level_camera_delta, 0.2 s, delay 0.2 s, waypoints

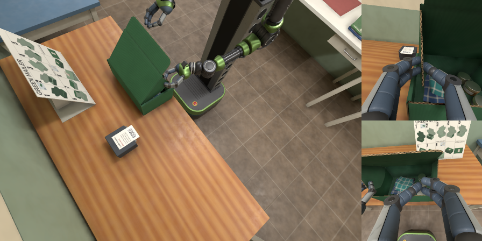R -77 637 705, -64 55 -54, -65 0 76, 0, tips 0 -7 146, 12 8 147, -12 6 147. L 13 752 456, -79 14 -60, -61 0 80, 0, tips 0 8 144, 12 -9 146, -12 -7 145. Base. Camera 934, 11 94 32, 99 -12 0

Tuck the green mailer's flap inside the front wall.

R517439457506497494500t500512495i500491497m500490496 L500500500500500499501t500492497i500508497m500504498 B500500500
